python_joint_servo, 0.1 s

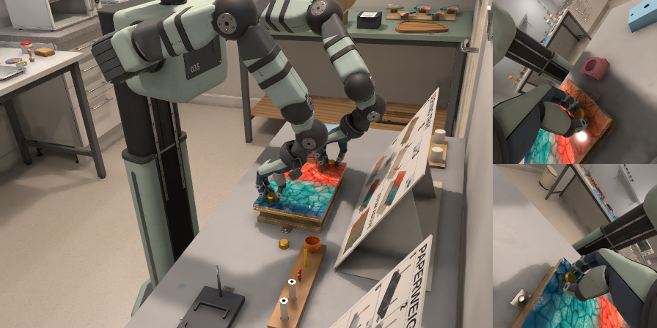R joints 114 -12 11 90 -3 -60 -166, 383 -102 69, -1 0 -100, -100 -10 1, 16, tips 13 25 104, 18 54 105, 3 53 104, -10 49 102. L joints 97 1 42 62 68 -62 148, 436 118 67, -1 -2 -100, 100 9 -1, 16, tips 13 -25 104, 17 -53 105, 3 -53 105, -10 -48 102. Torso joints 777. Base. Camera 903 -893 700, -52 70 -49, 82 56 -7
right.servo_j([1.996, -0.208, 0.198, 1.572, -0.055, -1.052, -2.897])
right.gripper.move(0.016)
right.move_thumb(0.013, 0.025, 0.104)
right.move_index(0.018, 0.054, 0.105)
right.move_middle(0.003, 0.053, 0.104)
right.move_ring(-0.010, 0.049, 0.102)
left.servo_j([1.695, 0.024, 0.728, 1.089, 1.192, -1.082, 2.585])
left.gripper.move(0.016)
left.move_thumb(0.013, -0.025, 0.104)
left.move_index(0.017, -0.053, 0.105)
left.move_middle(0.003, -0.053, 0.105)
left.move_ring(-0.010, -0.048, 0.102)
torso.move(0.777)
base.move(0.000, 0.000, 0.000)

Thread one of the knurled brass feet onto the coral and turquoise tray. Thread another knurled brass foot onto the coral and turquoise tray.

right.servo_j([1.991, -0.209, 0.197, 1.569, -0.056, -1.050, -2.897])
right.gripper.move(0.001)
right.move_thumb(0.015, 0.044, 0.097)
right.move_index(0.017, 0.041, 0.100)
right.move_middle(0.004, 0.048, 0.102)
right.move_ring(-0.010, 0.050, 0.102)
left.servo_j([1.694, 0.022, 0.724, 1.086, 1.191, -1.085, 2.583])
left.gripper.move(0.002)
left.move_thumb(0.014, -0.044, 0.098)
left.move_index(0.017, -0.040, 0.100)
left.move_middle(0.004, -0.046, 0.102)
left.move_ring(-0.010, -0.049, 0.102)
